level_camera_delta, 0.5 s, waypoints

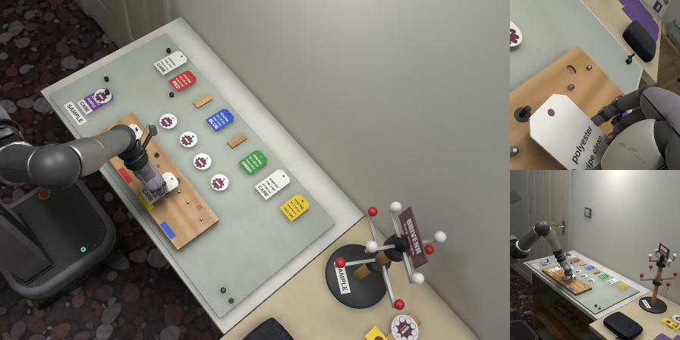R -129 1244 508, 10 99 5, 63 -3 -77, 34, tips 12 6 104, 12 70 105, 5 37 60, -8 34 53. Base. Camera 1314, 10 90 42, 99 -11 0

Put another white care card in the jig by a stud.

R514519509498500500497t500501500i500499500m500500500r500500500 B500500500
